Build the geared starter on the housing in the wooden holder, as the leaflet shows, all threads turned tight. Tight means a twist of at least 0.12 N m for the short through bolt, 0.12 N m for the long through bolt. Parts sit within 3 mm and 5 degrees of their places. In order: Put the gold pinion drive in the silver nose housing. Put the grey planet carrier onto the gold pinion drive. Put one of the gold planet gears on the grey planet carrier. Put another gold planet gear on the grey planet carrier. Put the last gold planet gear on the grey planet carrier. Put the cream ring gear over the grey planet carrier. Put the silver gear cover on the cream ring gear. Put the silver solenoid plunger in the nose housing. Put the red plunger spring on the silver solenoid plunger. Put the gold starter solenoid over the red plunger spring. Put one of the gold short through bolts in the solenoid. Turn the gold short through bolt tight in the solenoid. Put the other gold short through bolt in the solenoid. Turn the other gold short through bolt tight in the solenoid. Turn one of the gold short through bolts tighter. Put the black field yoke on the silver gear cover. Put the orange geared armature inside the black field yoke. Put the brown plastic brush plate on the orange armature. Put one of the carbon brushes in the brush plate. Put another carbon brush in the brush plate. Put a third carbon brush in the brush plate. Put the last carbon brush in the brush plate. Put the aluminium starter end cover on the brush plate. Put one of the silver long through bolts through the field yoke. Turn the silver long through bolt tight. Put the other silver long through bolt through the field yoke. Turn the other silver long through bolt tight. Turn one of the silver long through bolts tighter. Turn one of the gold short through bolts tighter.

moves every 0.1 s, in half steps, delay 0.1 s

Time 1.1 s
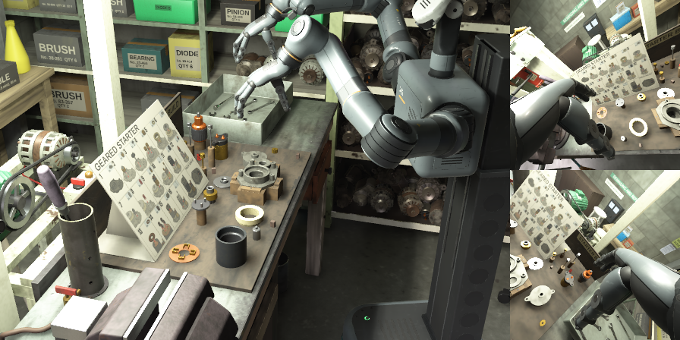C530 R503682732501600500400501492096t517487622i529606624m506607625r482607621e608650773 L507674623500600501600500508096t517513622i529394623m506393625r482393621e571661549

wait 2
Rr501490501
Rr504458495
Rr505437468
Rr504448448
Rr501475453
hold
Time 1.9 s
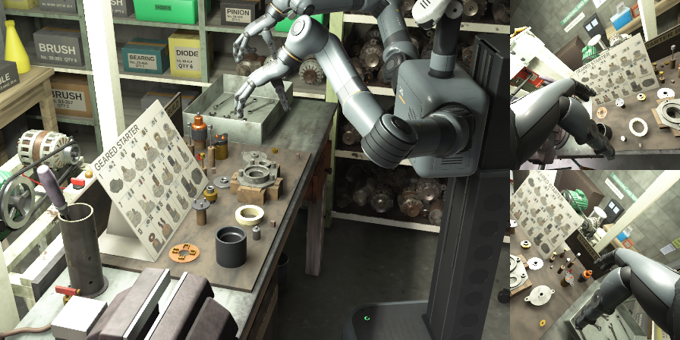C530 R503682732501600500400501492096t517487622i529606624m506607625r487544592e608650773 L507674623500600501600500508096t517513622i529394623m506393625r482393621e571661549

Rr500500492
hold
R497500490t500506502i499494501m500494500
R490498477t500511502i499489501m500488500e436586528
R480514462t500512502i499489501m500488500e408616527
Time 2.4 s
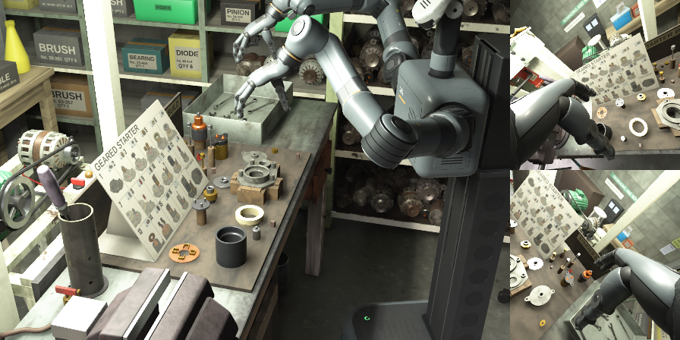C530 R502681731501600500400501492096t517490623i529602625m506604625r487540567e602658775 L507674623500600501600500508096t517513622i529394623m506393625r482393621e570661549

R471538444t500512500i499488500m500488500
R470554433t500510500i499488500m500488500
R473556428t500509500i499489500m500488500
R473556428500500502500t500511500i499489500m500488500
R472556432t500510500i499489500m500488500
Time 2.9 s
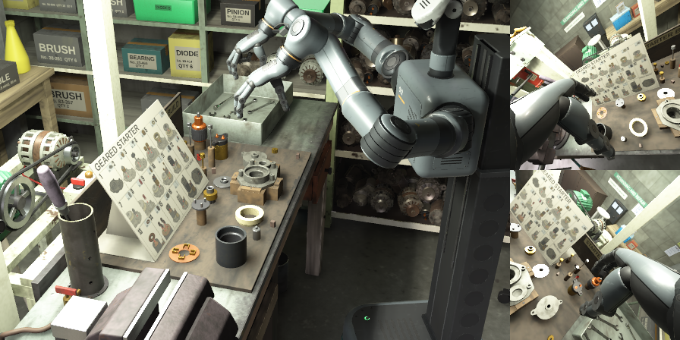C530 R496691717501600500400501492063t517506624i527585625m506586625r487540567e585675775 L506674623500600501600500508096t517513622i529394623m506393625r482393621e570661549

R472556436t500509500i499488500m500488500
R472558434t500509500i499495500m500495500
R472558432500500502500t500509500i499495500m500495500
R472556432t500502499i500497499m500497499r500500499
R472554434t501510497i499491498m500491498r500500497
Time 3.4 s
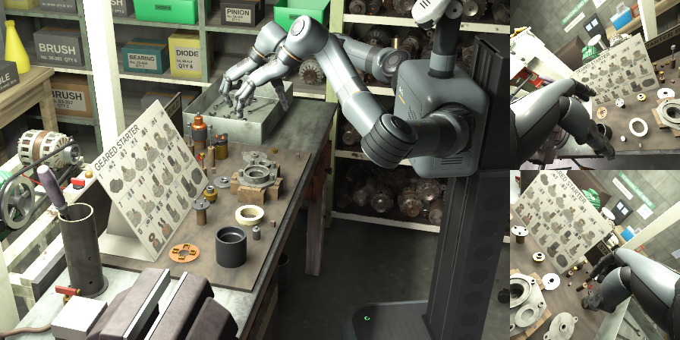C530 R488706699500600500400500492036t517520624i526572625m506572625r487540567e569687767 L507674623500600501600500508096t517513622i529394623m506393625r482393621e570661549

R472556436t500503500i500499500m500498500r500501500
R472558434498498502500t500508499i500498500m500498500r500500499
R472558432t499498501i500503501m500503501r500500502
R472556432500500502500
R472556434t500497501r500500501
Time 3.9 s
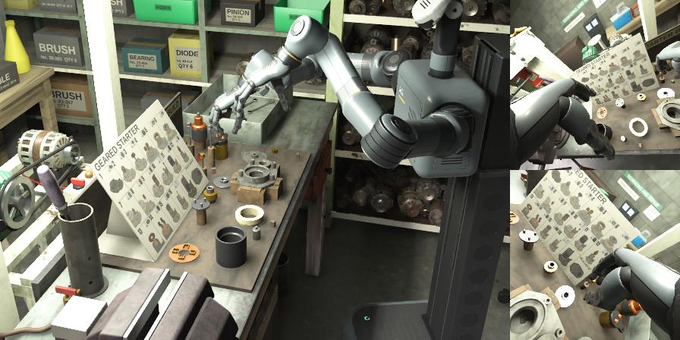C530 R480722681499600500400499491024t517528623i525567624m506567624r487540566e558696755 L507674623500600501600500508096t517513622i529394623m506393625r482393621e570661549

R472556434500500502500
R472554434
R472556432e474520442
R472556434e478520442
R477554446498500504500e486518453
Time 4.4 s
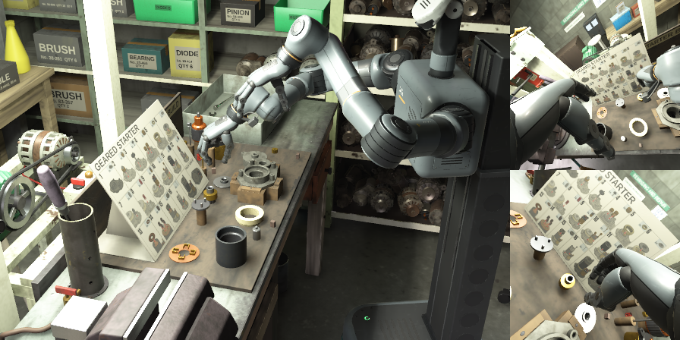C530 R473737663499600501400499492028t517525624i525569625m506569624r487540567e549703739 L507674623500600501600500508096t517513622i529394623m506393625r482393621e570661549

R485554465
R493538485
R500518496500500500500
R500502500
hold
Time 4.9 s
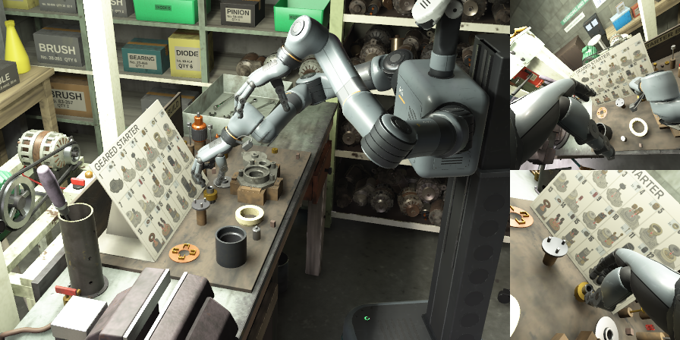C530 R469748654497600500400497492028t517525624i525569625m506569624r487540567e547707731 L507674623500600501600500508096t517513622i529394623m506393625r482393621e571661549

hold
hold
R500502502
R500510500
R500518500
R500520500
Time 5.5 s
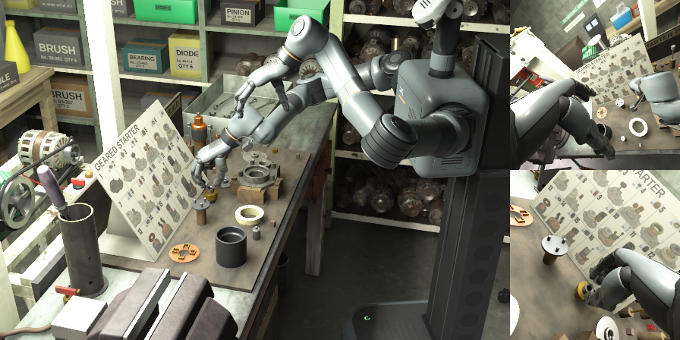C530 R469749654497600500400497492028t517525624i525569625m506569624r487540567e547708731 L507674623500600501600500508096t517513622i529394623m506393625r482393621e570661549

R500516500
R500508498
hold
R500500500
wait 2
Rt500506500i500495500m500495500
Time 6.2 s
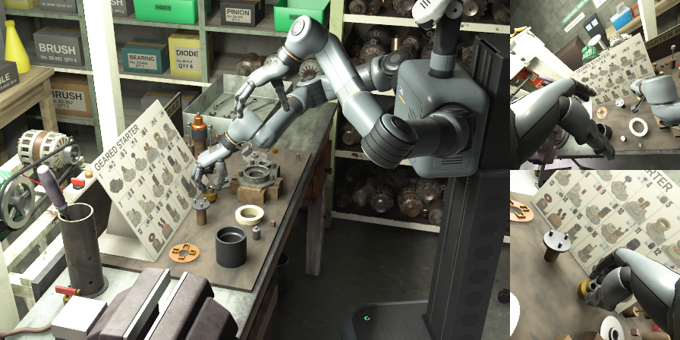C530 R469752654497600500400497492028t517525624i525569625m506569624r487540567e548709731 L507674623500600501600500508096t517513622i529394623m506393625r482393621e570661549

hold
Rt500506500i500495500m500495500
Rt500505500i499495500m500495500
Rt500502500i500495500m500495500
Rt500500499m500495500
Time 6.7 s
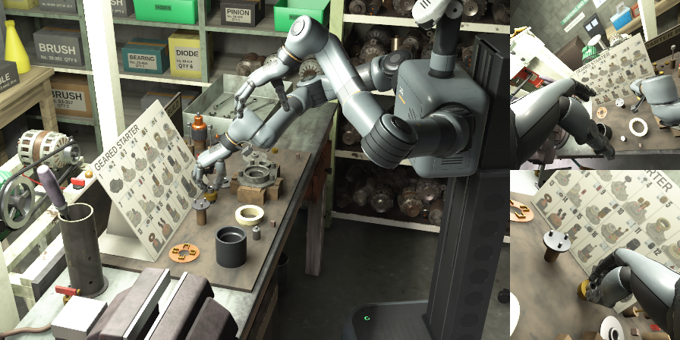C530 R469752654497600500400497492016t517531624i525563625m506563625r487540567e548709731 L507674623500600501600500508096t517513622i529394623m506393625r482393621e570661549

Rt500506498i500497499m500499499
Rt501514496i500495498m500497498r500500497
Rt502522494i499492497m500494497
Rt502521493i499491496m500492496r500500497
R500488500i499489496m500491496r500500497
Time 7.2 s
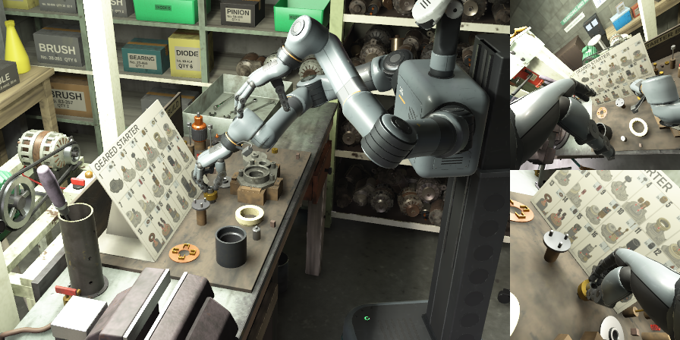C530 R469752654497600500400497492013t517533623i525562625m506562624r487540564e548709731 L507674623500600501600500508096t517513622i529394623m506393625r482393621e571661549

R502468500r500500497
R512440503r500500497
R529420511r500500497
R554418521e508472543
R579436531t503518494r500501497e520480558
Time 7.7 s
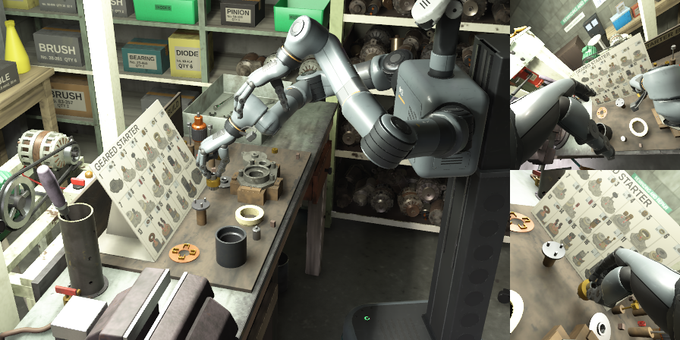C530 R473739656497600500400497492012t516533623i525562624m506561624r487540560e547706733 L506674623500600501600500508096t517513622i529394623m506393625r482393621e571661549

R596456537e530490565
R604470540
R598488537r500501499
R581516531
R556534521
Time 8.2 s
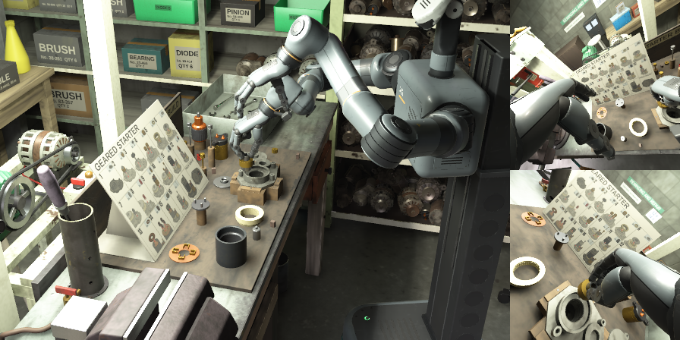C530 R497731665496600500400496492012t517533623i525562624m506561624r487542557e555704749 L507674623500600501600500508096t517513622i529394623m506393625r482393621e570661549

R527540510
R506528501
R500514498
hold
R502498500
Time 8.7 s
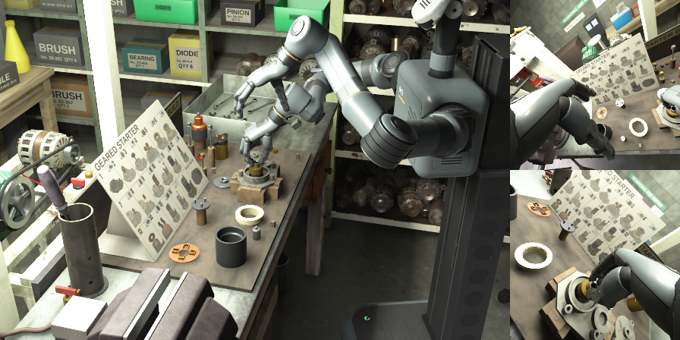C530 R503738667497600500400497492012t517533623i525562624m506561624r487542557e560707754 L506674623500600501600500508096t517513622i529394623m506393625r482393621e570661549

hold
hold
hold
R500506502
R502514502500498500500
R502516502
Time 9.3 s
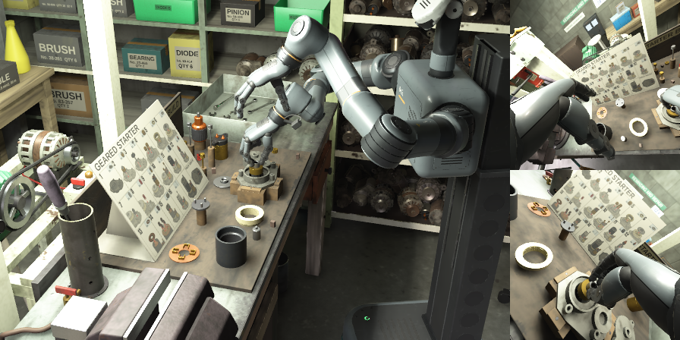C530 R503738667497600500400497492012t517533623i525562624m506561624r487542557e560707754 L507674623500600501600500508096t517513622i529394623m506393625r482393621e570661549

R500514500
R500516500
R502516500
R502516500
R500514500
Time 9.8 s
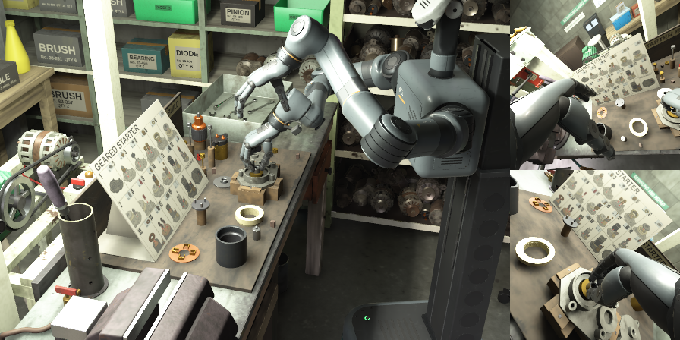C530 R503743667497600500400498491012t517533623i525562624m506561624r487542557e562709754 L507674623500600501600500508096t517513622i529394623m506393625r482393621e571661549

R500508500
hold
hold
hold
hold
Le492514503
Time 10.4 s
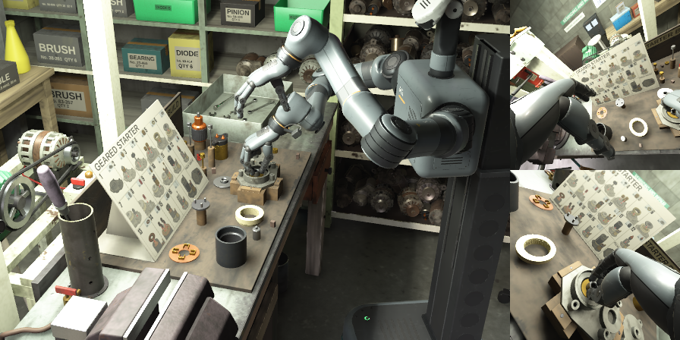C530 R503745667497600500400497491012t517533623i525562624m506561624r487542557e562710754 L507674623500600501600500508096t517513622i529394623m506393625r482393621e571661549

Re498494502 Le479538510
Le467558517
Le464564523
Le465566529
Le467566533
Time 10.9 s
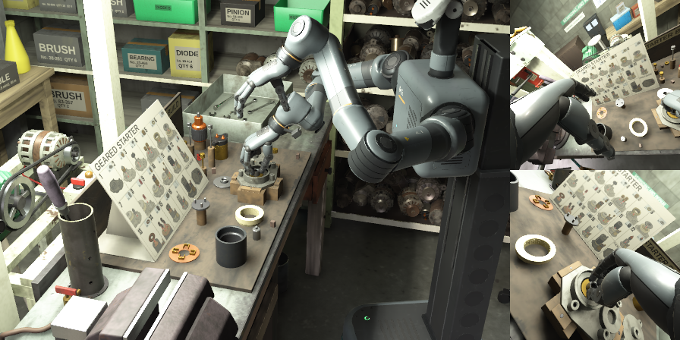C530 R503745667497600500400497491012t517533623i525562624m506561624r487542557e562709754 L506674623500600501600500508096t517513622i529394623m506393625r482393621e565672552

L506502497e473558533
L520500482e502522496
L539500462e538488452
L564496436e578460414
L583496418e619442396
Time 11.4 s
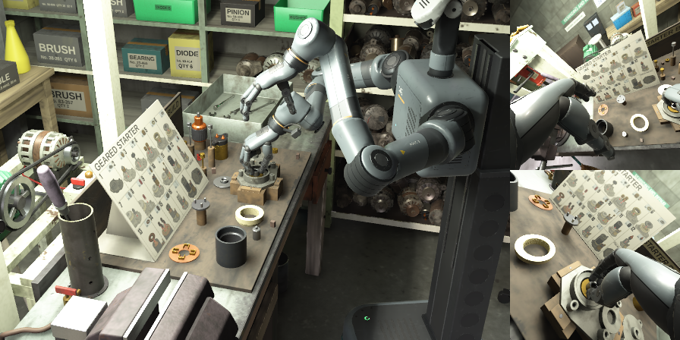C530 R503745667498600500400498491012t517533623i525562624m506561624r487542557e562709754 L514674616500600501600500508096t517513622i529394623m506393625r482393621e568678547

L592496411e653434399
L590498413e661452421
L568498435
L542500460
L527500471
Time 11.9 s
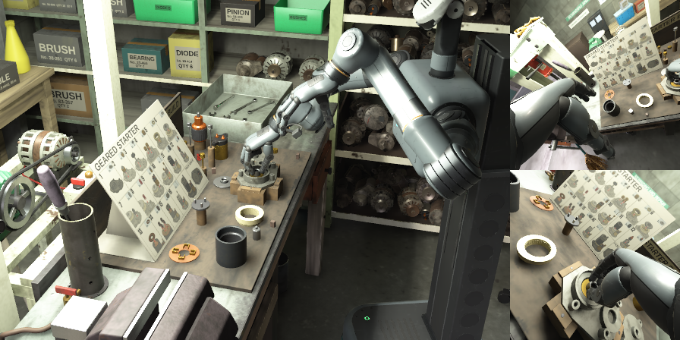C530 R503745667497600500400497491012t517533623i525562624m506561624r487542557e562709754 L533674597499600501600501508096t517513622i529394623m506393625r482393621e599669530

Rt504518494m500491496r500501499 L527500471
L529498471e578474499
L532498475e546504496
L545498464498502500500e497574486
L564500436e486632481
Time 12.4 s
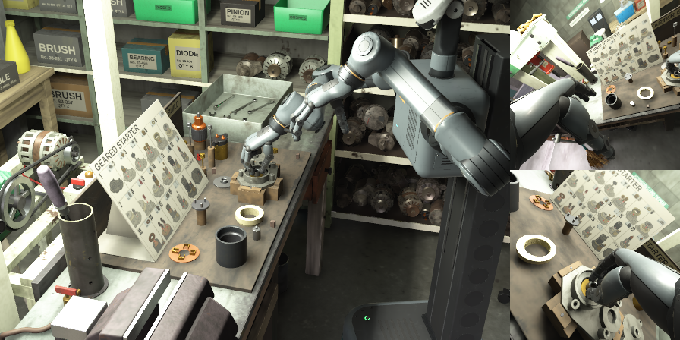C530 R503745667497600500400497491012t518533624i525562624m506561624r486543556e562709754 L541674590500600501600500508096t517513622i529394623m506393625r482393621e617665528

L573502419500498498500e521612488
L566500428e566552494
L557498446e588508500
R502496502 L550496457e589498504
Rt501519494 L555498449e585510510
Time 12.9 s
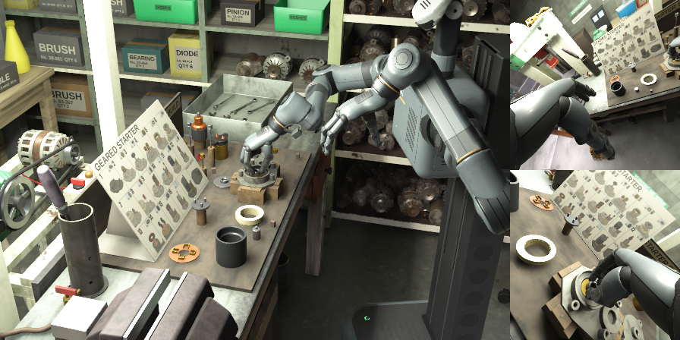C530 R503745667497600500400497491012t518533624i525562624m506560624r486543556e562709754 L557674573500600501600500508096t517513622i529394623m506393625r482393621e626687525

L571500427e590536516
L586500412e599544525
L592498409e600538533
L585498420e588526536
L563498440e569512532
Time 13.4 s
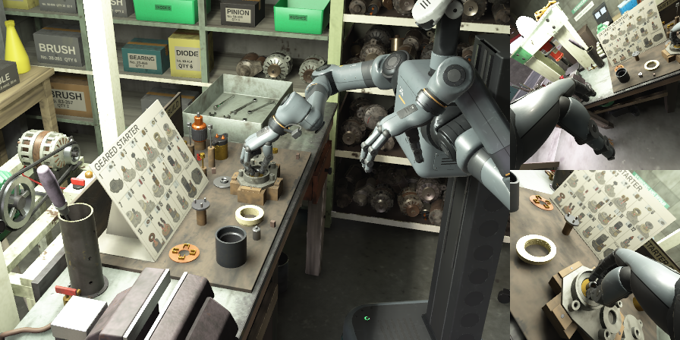C530 R503745667497600500400497491012t517533624i525562624m506561624r486543556e562709754 L577674552499600501600501508096t517513622i529394623m506393625r482393621e651695531

L538500460e542502522
hold
L504500496
hold
hold
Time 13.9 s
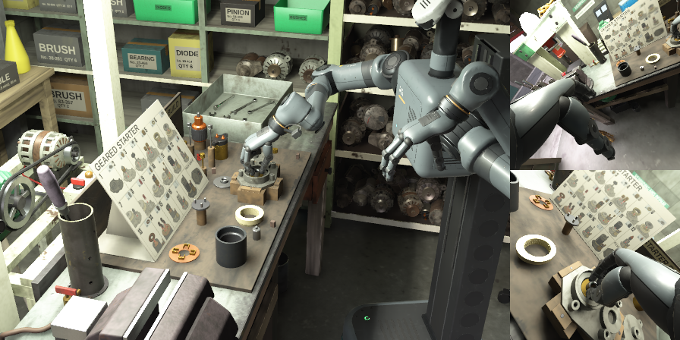C530 R503745667497600500400497491012t517533624i525562624m506561624r486543556e562709754 L584674545500600501600500508096t517513622i529394623m506393625r482393621e661697535

Rt501511497i500494498m500495498
Rt500501500i500499500m500499500
Rt500499500i500501500m500501500
Rt500499500i500502500m500502500
Rt500499500i500502500m500502500
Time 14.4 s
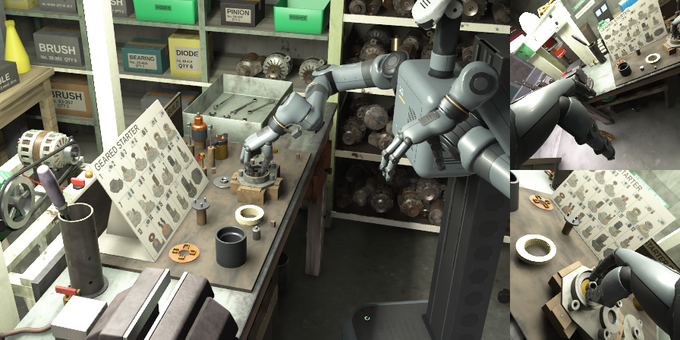C530 R503745667497600500400497491016t517531624i525563625m506562624r486543556e562709754 L584674545500600500600500508096t517513622i529394623m506393625r482393621e661697535

Rt500496500i500504500m500504500r500499503
Ri500503500r500499505
R500502500r500499505
Rm500501500r500499505
Rr500499504
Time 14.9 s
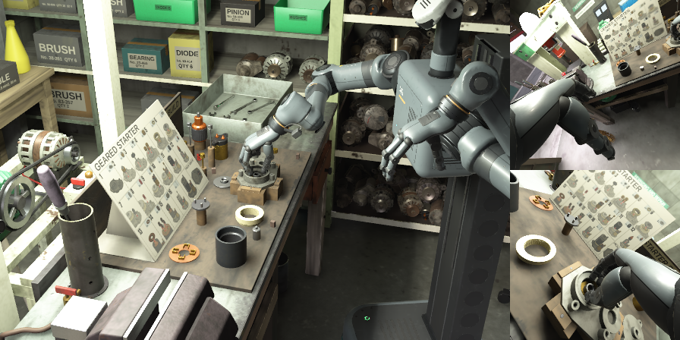C530 R503745667497600500400497491022t517528624i525566625m506566624r487542561e562709754 L584674545500600500600500508096t517513622i529394623m506393625r482393621e661697535

R500496500t500499499r500499503
R500486500
R500480500r500499501
Rr500500502
Rr500500502
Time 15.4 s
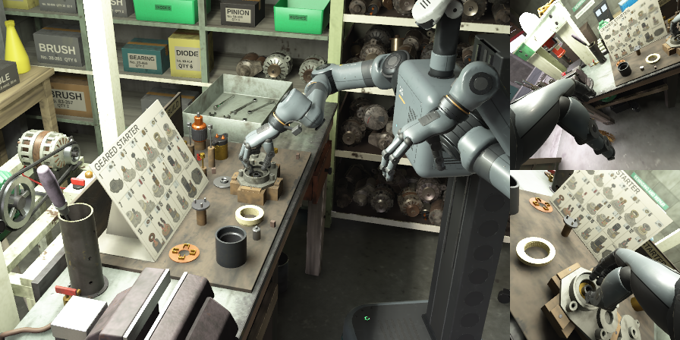C530 R503742667497600500400497491023t517527623i525567625m506566624r487540565e561708754 L584674545500600500600500508096t517513622i529394623m506393625r482393621e661697535

R500500502
hold
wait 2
R491484489t500494500i501506500m500506500
R478470476500498500500t500489500i501511500m500512500
R453474452500496500500t500484500i502516500m500517500
